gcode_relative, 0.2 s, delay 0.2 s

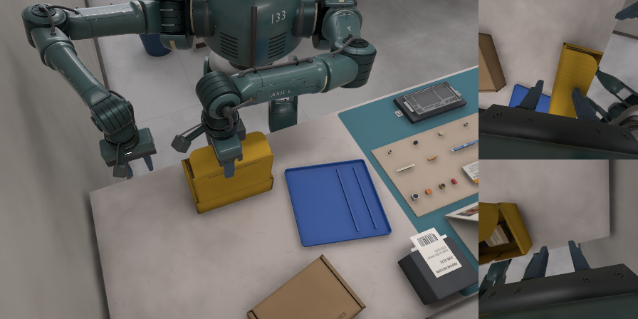R 455 -281 143, 1 0 -100, 35 -94 0, 40. L 487 -64 237, 0 0 -100, -93 -36 0, 56. Base. Camera 864 -18 865, -52 -2 -86, -2 100 -1

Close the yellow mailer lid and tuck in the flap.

T2 G91 G1 X-14.2 Y-5.7 Z-14.2 A0.3 B-2.1 C0.0 S44.1
